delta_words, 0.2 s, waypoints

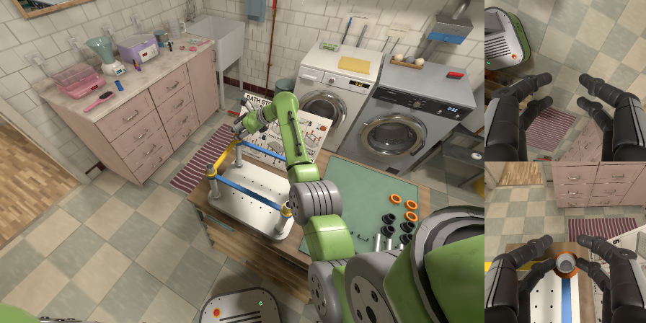R -24 552 597, -62 70 35, 48 0 87, 31, tips 18 -23 147, 18 23 147, -18 22 146, -18 -21 147. L -597 656 -41, 0 100 0, -100 0 9, 34, tips 18 25 146, 18 -25 146, -18 -25 147, -18 25 147. Base. Head -9 52. Camera 817, 0 79 62, 100 0 0

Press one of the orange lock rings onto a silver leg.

R away 1 tipaway 0 open 2t500500500i500501500m500499499r500501499 L away 2 tipaway 0 open 1t500500500i500500500m500500500r500500500 B500500500
